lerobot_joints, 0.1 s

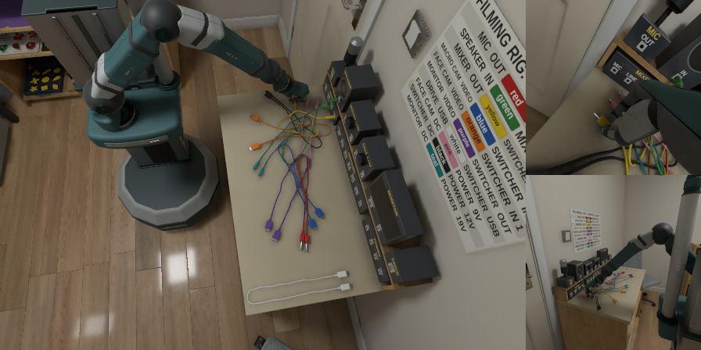R joints -91 38 97 8 8, 34 633 22, -8 0 -100, 10 100 0, 0, tips 16 37 123, 16 57 124, 7 45 63. Torso joints 506. Base. Camera 708 355 996, -37 10 -92, 17 99 4
{"j1.pos": -90.6, "j2.pos": 38.2, "j3.pos": 96.7, "j4.pos": 8.0, "j5.pos": 7.7, "grip.pos": 0, "thumb_x.pos": 16.0, "thumb_y.pos": 37.1, "thumb_z.pos": 123.3, "index_x.pos": 16.3, "index_y.pos": 57.2, "index_z.pos": 124.3, "middle_x.pos": 6.8, "middle_y.pos": 44.7, "middle_z.pos": 63.1, "t1.pos": 506.2, "forward.pos": 0.0, "left.pos": 0.0, "turn_left.pos": 0.0}

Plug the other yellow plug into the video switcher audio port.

{"j1.pos": -90.0, "j2.pos": 38.5, "j3.pos": 99.4, "j4.pos": 2.4, "j5.pos": 21.0, "grip.pos": 0, "thumb_x.pos": 16.0, "thumb_y.pos": 50.0, "thumb_z.pos": 118.9, "index_x.pos": 18.1, "index_y.pos": 44.2, "index_z.pos": 119.9, "middle_x.pos": 6.8, "middle_y.pos": 44.7, "middle_z.pos": 62.1, "t1.pos": 506.2, "forward.pos": 0.0, "left.pos": 0.0, "turn_left.pos": 0.0}
